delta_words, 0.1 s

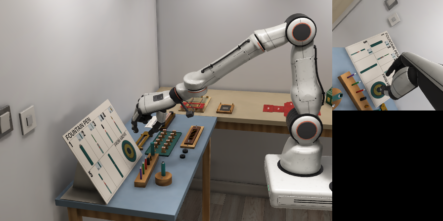R -107 660 1567, -30 89 34, -95 -27 -15, 22, tips 22 36 177, 22 97 178, 9 62 105, -14 57 94, -30 56 85. Base. Camera 863, -1 35 94, 100 3 0

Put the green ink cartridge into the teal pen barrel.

R left 9 down 12 near 15 tipaway 2 ccw 11 tipright 3 close 1t500500500i499500500m500501500r500500500l500500500 B500500500
